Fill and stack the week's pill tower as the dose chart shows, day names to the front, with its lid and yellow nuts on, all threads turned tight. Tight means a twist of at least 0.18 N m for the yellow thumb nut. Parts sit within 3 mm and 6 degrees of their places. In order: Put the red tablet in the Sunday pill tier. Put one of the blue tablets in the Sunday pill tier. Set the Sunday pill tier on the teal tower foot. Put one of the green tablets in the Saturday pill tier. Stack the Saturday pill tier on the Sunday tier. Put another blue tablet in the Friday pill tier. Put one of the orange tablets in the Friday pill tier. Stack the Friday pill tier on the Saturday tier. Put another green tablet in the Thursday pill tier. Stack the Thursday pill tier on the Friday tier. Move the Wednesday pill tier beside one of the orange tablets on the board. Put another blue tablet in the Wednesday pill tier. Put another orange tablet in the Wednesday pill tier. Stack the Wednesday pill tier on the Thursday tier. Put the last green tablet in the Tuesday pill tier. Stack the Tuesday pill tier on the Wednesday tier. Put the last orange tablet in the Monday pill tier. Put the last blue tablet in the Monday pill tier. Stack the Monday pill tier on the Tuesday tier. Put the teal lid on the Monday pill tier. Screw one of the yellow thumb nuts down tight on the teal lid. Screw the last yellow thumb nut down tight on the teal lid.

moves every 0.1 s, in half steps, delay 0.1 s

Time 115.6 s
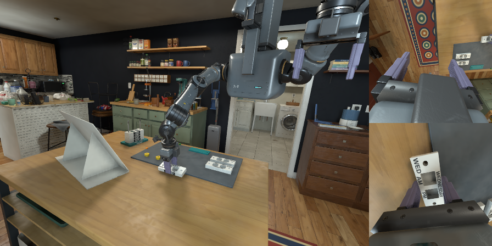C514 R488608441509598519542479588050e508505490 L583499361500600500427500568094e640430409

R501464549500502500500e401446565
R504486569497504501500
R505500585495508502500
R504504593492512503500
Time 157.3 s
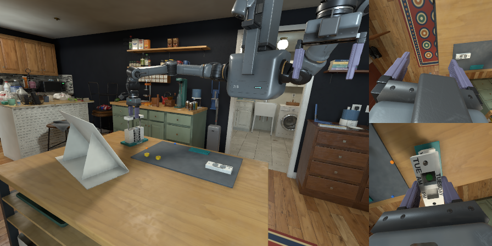C514 R412567538500600500416500554050e472480577 L583499361500600500427500568094e640430409

R500510500
R500510500
R500512500
R500512500
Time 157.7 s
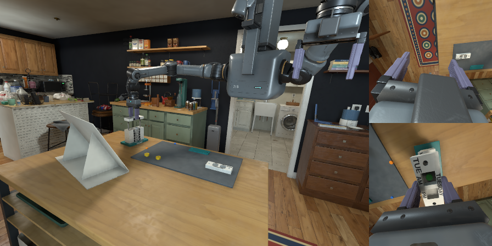C514 R412569538500600500416500554050e472481576 L583499361500600500427500568094e640430409

R500510500
R500510500
R500510500
R500510500
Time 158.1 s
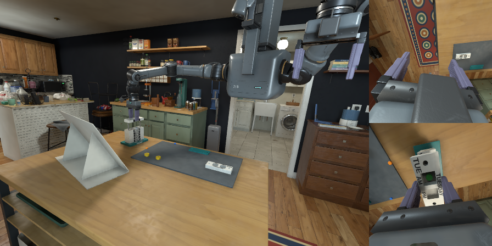C514 R412572538500600500416500554050e472482576 L583499361500600500427500568094e640430409

R500510500
R500510500
hold
hold
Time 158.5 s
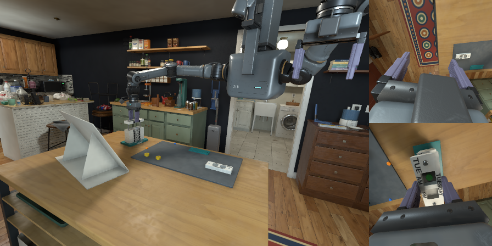C514 R413574538500600500416500554050e471483576 L583499361500600500427500568094e640430409

R498500499
R500506500
R500514500
R499526502
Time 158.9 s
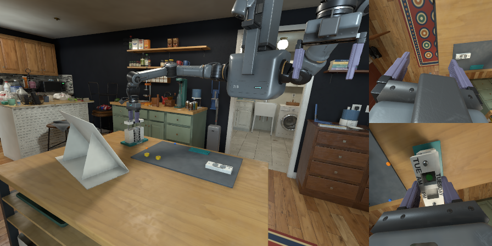C514 R412575538500600500416500554050e471483575 L583499361500600500427500568094e640430409

R499536502
R500536500
R500526500
R500516500
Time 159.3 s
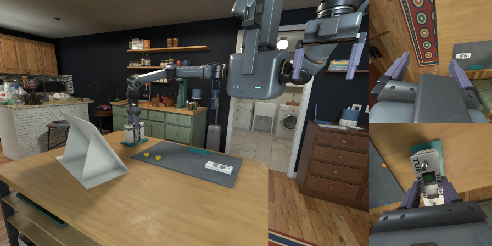C514 R412583539500600500416500554050e471486574 L583499361500600500427500568094e640430409

R500512500
hold
hold
hold
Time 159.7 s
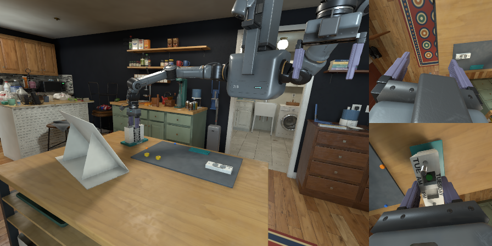C514 R412585539500600500416500554050e471487573 L583499361500600500427500568094e640430409

R500500500500500500513
hold
hold
hold
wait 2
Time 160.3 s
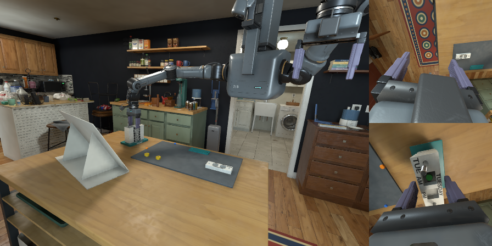C514 R412585538500600500416500554063e471487573 L583499361500600500427500568094e640430409

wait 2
R500486500
R500470500
R505450494
R517444484500502500500
